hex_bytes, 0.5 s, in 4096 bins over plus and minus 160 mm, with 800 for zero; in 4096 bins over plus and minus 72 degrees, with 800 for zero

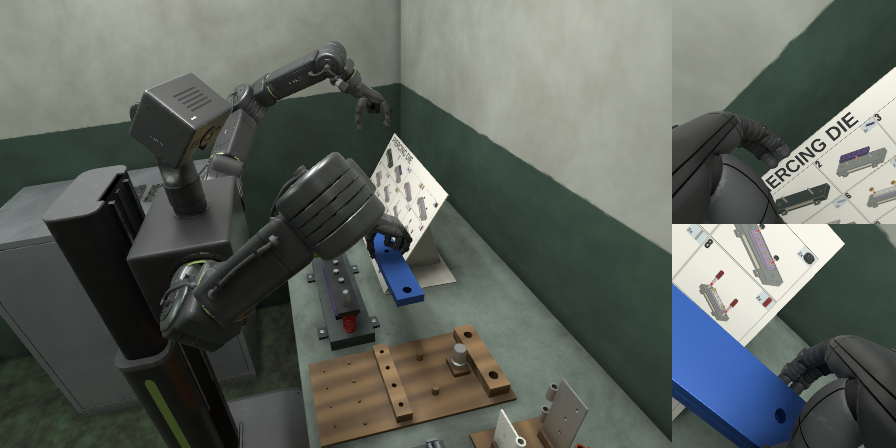R 65 509 668, 0 100 0, 98 0 19, 48, tips 12 9 104, 20 69 105, 5 70 105, -9 36 47, -18 35 43. L 70 347 1032, 0 100 0, -98 0 -19, 65, tips 13 0 104, 20 -78 105, 5 -78 105, -8 -34 56, -18 -33 50. Base. Camera 680, -5 54 84, 100 9 0

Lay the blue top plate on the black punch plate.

7EB8047FE80480380096180080080080080080080080080080080080080080080081A7FD7F87FE7FE8003108008008008008008008008008008008008008008008005D995F800
